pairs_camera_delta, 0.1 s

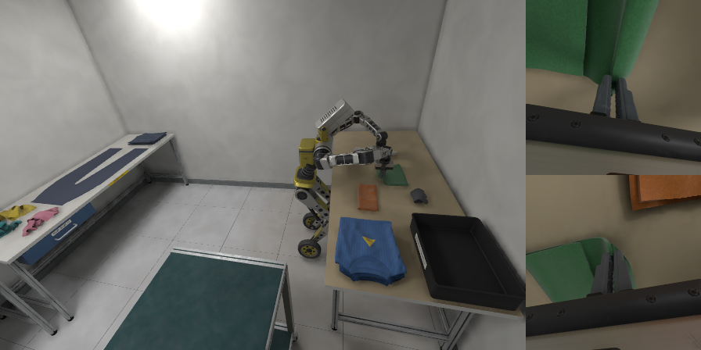R 846 12 1741, 13 83 54, -96 -4 29, 4. L 905 -112 1919, 13 84 53, -96 -4 29, 8. Base. Camera 1913, -13 -83 -54

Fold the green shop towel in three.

R: position x=+8 y=-8 z=-7 rotation rx=-0.1 ry=+0.0 rz=+0.0 grip=+2 | L: position x=+6 y=-7 z=-7 rotation rx=+0.1 ry=+0.0 rz=+0.0 grip=-3 | base forward=+0 left=+0 turn_left=+0.0
